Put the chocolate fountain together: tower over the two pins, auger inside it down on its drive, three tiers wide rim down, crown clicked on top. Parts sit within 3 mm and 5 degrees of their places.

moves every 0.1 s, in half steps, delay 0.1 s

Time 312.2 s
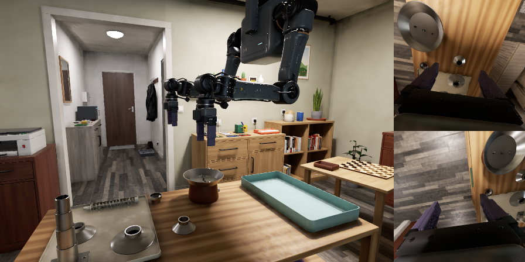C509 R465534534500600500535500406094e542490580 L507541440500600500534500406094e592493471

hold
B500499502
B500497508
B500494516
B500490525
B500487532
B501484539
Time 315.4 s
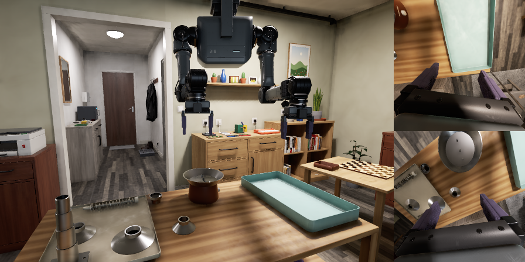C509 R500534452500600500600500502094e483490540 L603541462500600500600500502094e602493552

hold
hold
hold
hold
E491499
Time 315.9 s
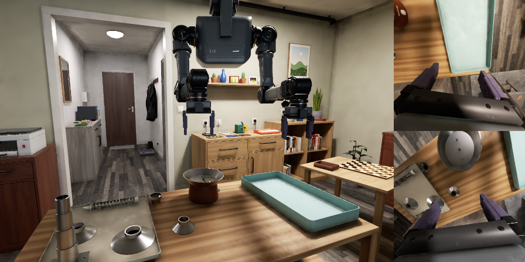C509 R501534452500600500600500503094e482490540 L604541462500600500600500503094e602493553

E469497
E438493
E405490
E379487
E363485
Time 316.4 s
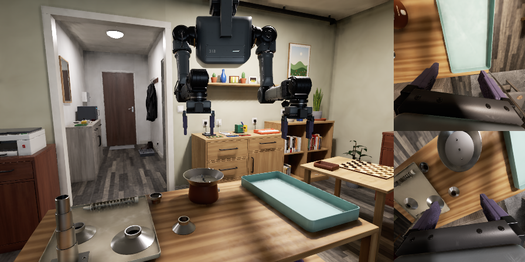C509 R501534452500600500600500503094e482490540 L604541462500600500600500503094e602493553

E360485
E370486
E392488
E424492
hold
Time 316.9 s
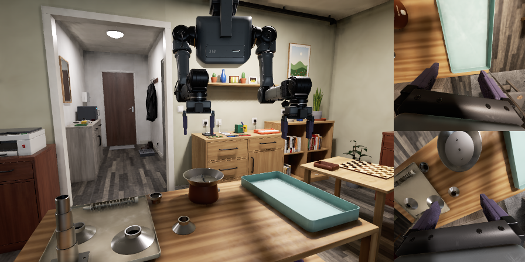C509 R501534452500600500600500503094e482490540 L604541462500600500600500503094e602493553

hold
hold
hold
hold
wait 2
L505482490493500498500
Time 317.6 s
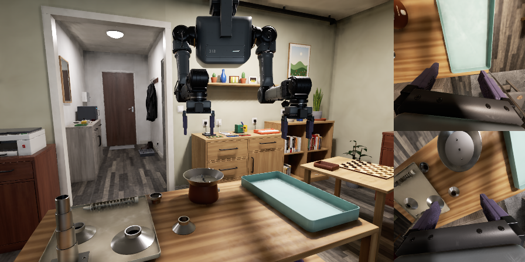C509 R501534452500600500600500503094e482490540 L604541462500600500600500503094e602493553

L512462479486500497500
L518444468480500497500
L523430462475498494500
L522426460473498495500
L519432463475500496500
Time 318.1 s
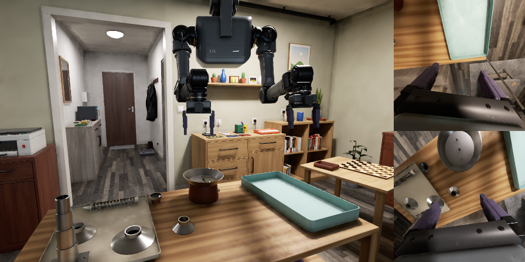C509 R501534452500600500600500503094e482490540 L609525454504598480600497504094e605492553

L515448471480500497500
L510466481486500497500
L505484492
hold
hold
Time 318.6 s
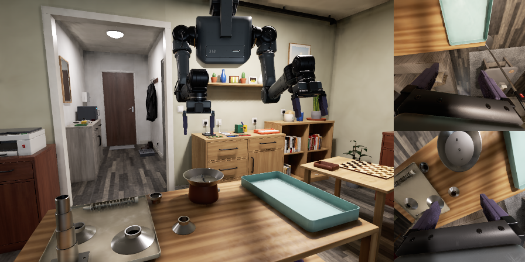C509 R501534452500600500600500503094e482490540 L612516449506595470600495505094e607492552

hold
R499500498
R497498486494494502500
R495494468488482507500
R489488446483472511500
R484480425476460515500
R481474407470448522500
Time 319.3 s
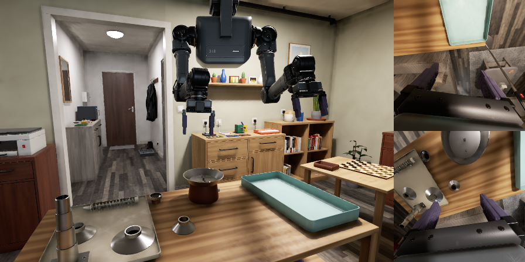C509 R500533445496600492599505515094e479489537 L611517449506595470600495505094e606492552

R478468393465438527500
R474460382461430533500e440472451
R471452377462422541500e436466451
R467446378463416550500e427456445
R457442380465414555500e422446447
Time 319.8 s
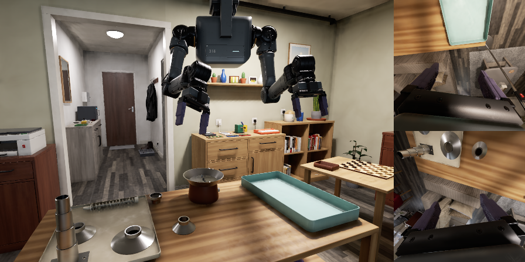C509 R494523415485587454566543561094e465482523 L611517449506595470600495505094e607492552

R447442389469414562500e418438451
R437444402473414567500e416430456
R420446414477416572500
R402450429481420573500
R386456448487426571500
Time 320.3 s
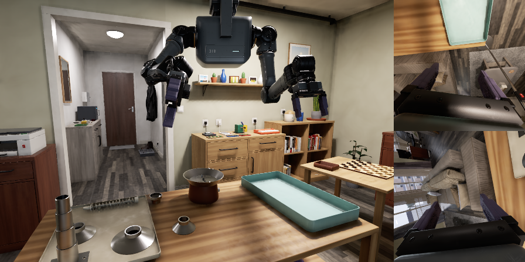C509 R478508386492562422471573561094e443464509 L611516449506595470600495505094e606492552

R371458468492434567500e421416494
R360460484495440563500e424414502
R353460500498448558500e434422511
R357462515499456549500e441430519
R366464525500462542500e451438522
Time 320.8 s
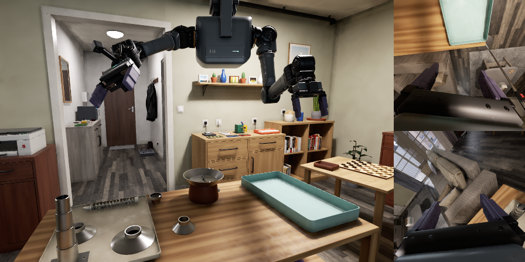C509 R442497377506555417408536517094e422442508 L611516449506595470600495505094e606492552

R377468531502468535500e459448523
R393472532502474529500e467456520 L500500500
R412478532501480521500
R435482527501486515500
R456488520502492510500
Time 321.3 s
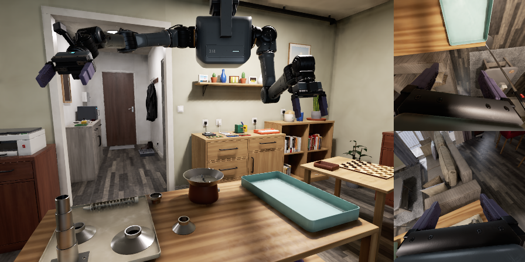C509 R408488386512559420401503487094e410427515 L611517449506595470600495505094e606492552

R480492509
R494498502501498502500
hold
hold
hold
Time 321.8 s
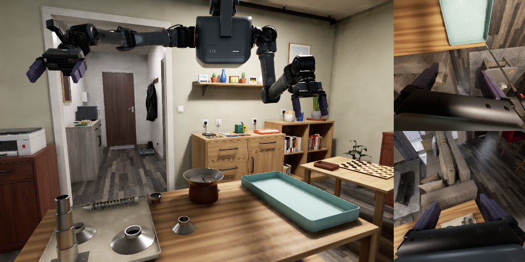C509 R404486388513560421401500484094e410426515 L611517449506595470600495505094e607492552

R500504500 L500504500
R500510500e498508501 L500510500e500510500
R501520502e498516501 L500518500e500520500
R501526502e499526503 L500526500e500528500
R500530500e498534501 L500532500e500534500
R500540500e500540500 L500540500e500540500
